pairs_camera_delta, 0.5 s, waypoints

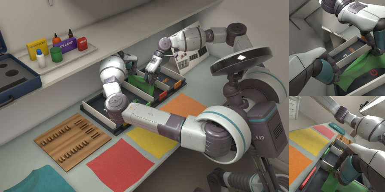R 45 -86 1703, -9 82 56, -65 38 -65, 0, tips 23 45 151, 29 64 153, 5 56 153. L -82 -161 1793, 5 72 69, -67 54 -52, 0, tips 19 -47 154, 30 -62 155, 5 -62 155. Base. Camera 1131, 2 -78 -63

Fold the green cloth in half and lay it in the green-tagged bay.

R: position x=+0 y=+0 z=+0 thumb thumb_x=+1 thumb_y=+16 thumb_z=-6 index index_x=+0 index_y=-12 index_z=-5 middle middle_x=+1 middle_y=-4 middle_z=-3 | L: position x=+0 y=+0 z=+0 thumb thumb_x=+6 thumb_y=-31 thumb_z=-12 index index_x=-1 index_y=+18 index_z=-8 middle middle_x=+2 middle_y=+10 middle_z=-5 | base forward=+0 left=+0 turn_left=+0.0
